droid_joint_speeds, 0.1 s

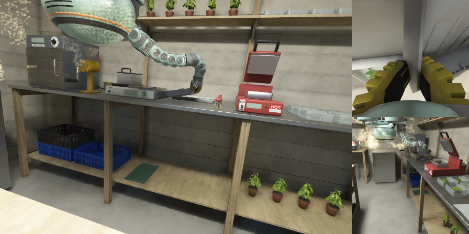R joints 64 19 -3 10 33 -31 -67, 612 -341 952, 55 23 -81, -24 96 11, 3. Torso joints 689. Camera -649 -575 1008, 94 27 -20, 29 -95 8

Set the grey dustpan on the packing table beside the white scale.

[-0.01, -0.09, -0.01, 0.13, -0.02, -0.07, 0.14, 0.99, 0.000]
